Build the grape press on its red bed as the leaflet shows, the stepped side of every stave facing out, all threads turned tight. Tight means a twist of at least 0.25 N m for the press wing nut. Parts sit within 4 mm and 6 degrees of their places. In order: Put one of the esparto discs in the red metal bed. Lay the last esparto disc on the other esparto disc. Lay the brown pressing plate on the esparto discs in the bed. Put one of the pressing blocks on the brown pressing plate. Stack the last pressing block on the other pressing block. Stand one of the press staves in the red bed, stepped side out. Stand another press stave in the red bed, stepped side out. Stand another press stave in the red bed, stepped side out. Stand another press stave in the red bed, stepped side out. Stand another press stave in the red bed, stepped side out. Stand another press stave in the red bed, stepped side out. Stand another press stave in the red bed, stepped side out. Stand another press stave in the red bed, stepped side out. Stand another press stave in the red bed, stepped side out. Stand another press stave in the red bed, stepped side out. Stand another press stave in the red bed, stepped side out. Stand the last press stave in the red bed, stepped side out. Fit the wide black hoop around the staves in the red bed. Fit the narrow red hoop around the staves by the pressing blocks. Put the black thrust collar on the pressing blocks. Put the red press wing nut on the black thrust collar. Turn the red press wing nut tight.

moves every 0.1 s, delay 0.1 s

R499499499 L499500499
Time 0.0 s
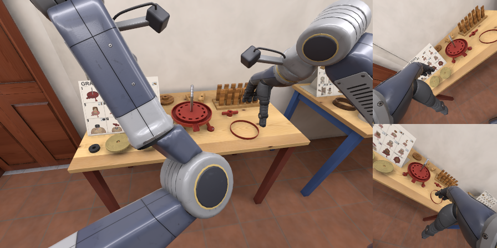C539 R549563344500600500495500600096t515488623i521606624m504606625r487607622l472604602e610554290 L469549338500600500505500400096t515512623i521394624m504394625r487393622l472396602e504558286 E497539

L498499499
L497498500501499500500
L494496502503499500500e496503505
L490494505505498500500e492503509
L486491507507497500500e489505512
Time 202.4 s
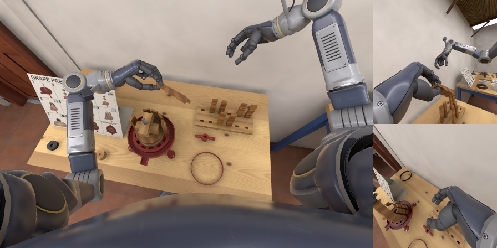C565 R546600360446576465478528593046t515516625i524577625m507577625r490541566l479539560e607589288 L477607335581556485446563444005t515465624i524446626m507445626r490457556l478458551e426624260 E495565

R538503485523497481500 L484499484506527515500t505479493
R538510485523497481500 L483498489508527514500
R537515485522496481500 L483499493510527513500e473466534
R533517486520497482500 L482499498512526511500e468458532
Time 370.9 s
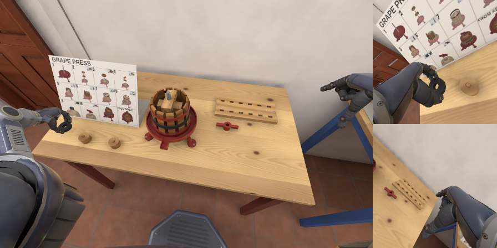C555 R603584324500598517497483598072t516488623i516605624m506544574r490540566l479539559e620594238 L365651356500600500496500400044t515484624i524425625m506424625r490459556l478460552e402612267 E510555

L542465502500509499500
L542464501500509499500
L543464502500510499500
L544466502499510499500
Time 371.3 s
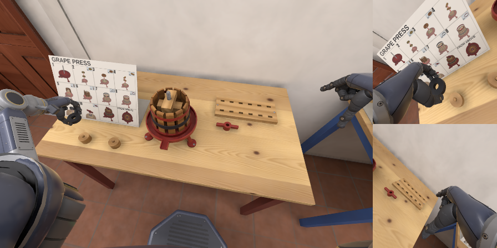C555 R603584324500598517497483598072t516488623i516605624m506544574r490540566l479539559e620594238 L383636357500600501482501402044t515484624i524425625m506424625r490457556l478459551e403613265 E510555

L544467502499510500500
L545468502500510500500e495492510
L546470502500511499500
L546471502500511499500
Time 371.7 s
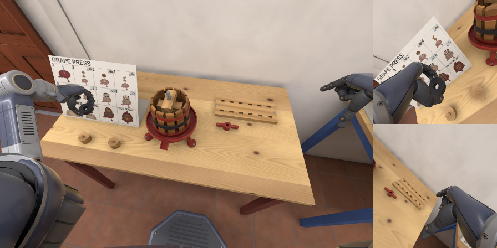C555 R603584324499598517497483598072t516488623i516605624m506544574r490540566l479539559e620594237 L403622358499600500467500406044t515484624i524425625m506424625r490457556l478459551e402612269 E510555

L548473502500510499500
L549475502500511500500
L549478502500511500500e499489522
L550480502500511499500e500489523
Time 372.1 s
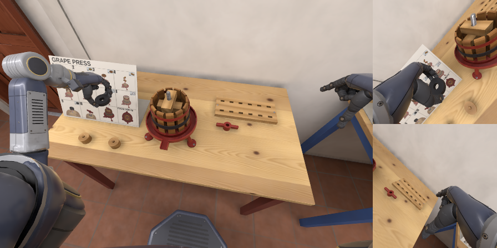C555 R603584324500598517497483598072t516488623i516605624m506544574r490540566l479539559e620594237 L424611359499600500452500412044t515484624i524425625m506424625r490457556l478459551e402608277 E510555

L551483502500511499500e504490525
L552485502500512500500e507490526
L553487502500512500500e510490527
L553489502500512499500e512490527
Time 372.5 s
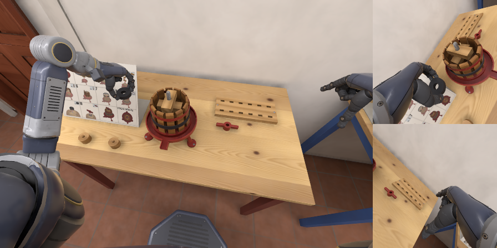C555 R603584324499598517497483598072t516488623i516605624m506544574r490540566l479539559e620594237 L447604360499600500437499422044t515484624i524425625m506424625r490457556l478459551e403603287 E510555

L553491502500512499500e514490527
L553491502500512500500e517489528
L553491502501512500500e520488528
L547494502501510499500e519490523
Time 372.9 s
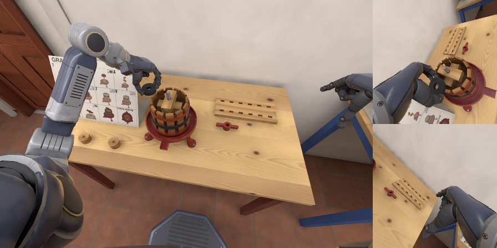C555 R603584324499598517497483598072t516488623i516605624m506544574r490540566l479539559e620594237 L471601361499600500424499435044t515484624i524425625m506424625r490457556l478459551e410598300 E510555

L536501501500508499500
L522503500500505500500
L508502499
hold
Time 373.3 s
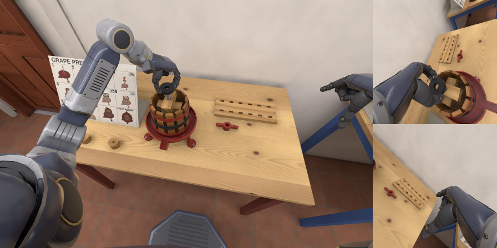C555 R603585324499598517497483598072t516488623i516605624m506544574r490540566l479539559e619594237 L485601361499600499417499444044t515484624i524425625m506424625r490457556l478459551e416596307 E510555

hold
L499498499
hold
hold
hold
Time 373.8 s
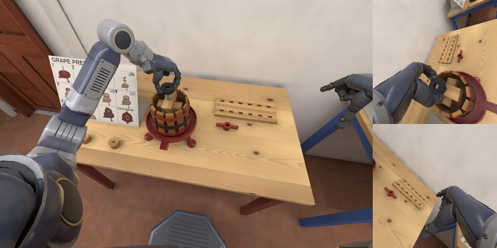C555 R603585324499598517497483598072t516488623i516605624m506544574r490540566l479539559e620594237 L485601362500600500418499443044t515484624i524425625m506424625r490457556l478459551e417596307 E510555

hold
hold
hold
L498499499
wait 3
L499504498501500499500
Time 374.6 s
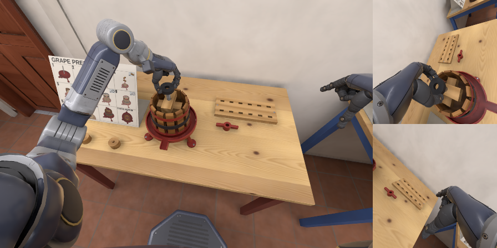C555 R603585324499598517497483598072t516488623i516605624m506544574r490540566l479539559e620594237 L485601362500600500418500443044t515484624i524425625m506424625r490457556l478459551e417596307 E510555

L500509498
L500511498
L500512498
L499515499
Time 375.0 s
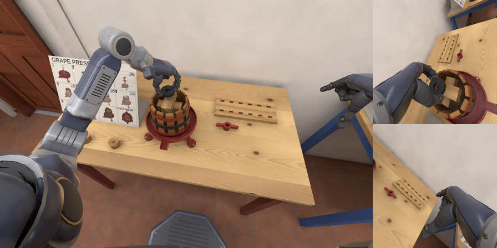C555 R603584324499598517497483598072t516488623i516605624m506544574r490540566l479539559e620594237 L485605361501600500418501443044t515484624i524425625m506424625r490457556l478459551e417599305 E510555

L499517499
L499515498
L499511499
L500506499t503479496l500499500
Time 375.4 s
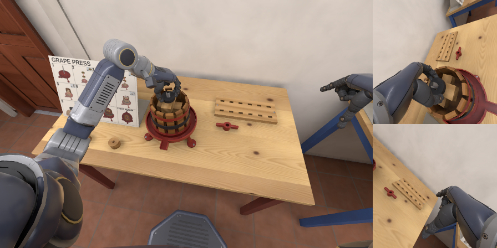C555 R603585324499598517497483598072t516488623i516605624m506544574r490540566l479539559e620594237 L485612361500600500418501443044t515484624i524425625m506424625r490457556l478459551e417603302 E510555

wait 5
Lt501489498i499505499m500505499
Lt500501500i500501500m500501500
Lt500501500i500499500m500499500
Lt500502500i500497500m500497500
Lt500503500i500496500m500495500
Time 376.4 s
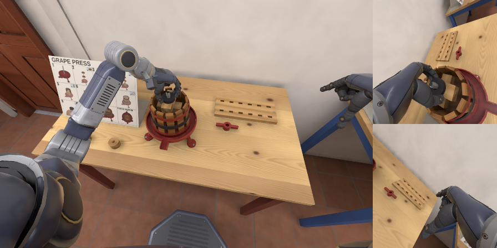C555 R603585324499598517497483598072t516488623i516605624m506544574r490540566l479539559e620594237 L485613362500600501418501443048t516486624i524424625m506424625r490457556l478458551e417604301 E510555

Lt500507500i500491500m500491501r500501502l500501501
Lt500507500i500490500m500487501r500503503l501502504
Lm500487501r500501505l500501503
Lm500489500r500501504l501501505
Lm500492500l500500503
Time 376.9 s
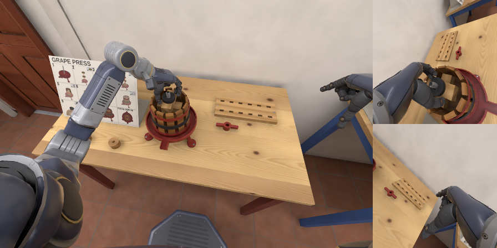C555 R603584324499598517497483598072t516488623i516605624m506544574r490540566l479539559e620594238 L485613362501600501418501443065t516493624i524413625m506414625r490459559l478460554e417604301 E510555

L499493499t499500500m500499500r500500502l500500503
L499477499m500504500r500500502l500500502
L506469499500499499500t500499500i500501500m500505500r500501504l501501503e500481517
L518472500500496500500m500505500
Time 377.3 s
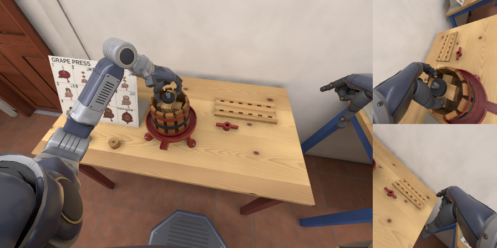C555 R603585324499598517497483598072t516488623i516605624m506544574r490540566l479539559e620594237 L485609361501600500418501443069t515494624i524412625m506409625r490459563l478460558e417602303 E510555

L532482501500494500500t500494500i499503500m500501500r500500502l501501500
L544496502500492500500t500497500i500503500m500503500l501500500
L550508502500490500500t500496500
L550514502500490500500t500491500i500505500m500506500r500500498l500500498
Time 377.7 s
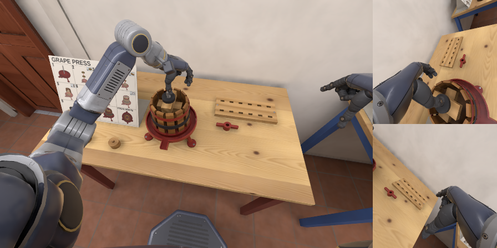C555 R603584324499598517497483598072t516488623i516605624m506544574r490540566l479539559e620594237 L498601362501600500423501436061t515490624i524415625m506413625r490460566l479461559e424595312 E510555

L547520501500491500500t500499500i500501500m500500501r500500501l499500500e529499510
L543526501501491500500t500495500i500504500m500503500r500500499
L539531502501492500500t500503500i499500500r500500501l500500501
L536536501500493500500i499500500
